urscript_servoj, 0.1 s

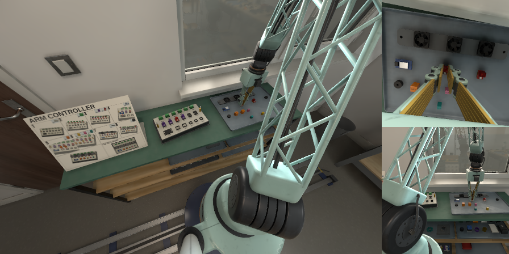R joints 34 36 119 0 25 -36, 572 -370 858, 0 0 -100, 4 -100 0, 13. Torso joints 76. Base. Camera 49 187 1495, 55 -18 -82, -31 -95 0
servoj([0.5984, 0.6285, 2.0770, -0.0031, 0.4400, -0.6339])
rq_move(237)
set_torso([0.076])
set_base([0.000, 0.000, 0.0000])

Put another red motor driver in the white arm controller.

servoj([0.5977, 0.5992, 2.0711, -0.0027, 0.4748, -0.6336])
rq_move(245)
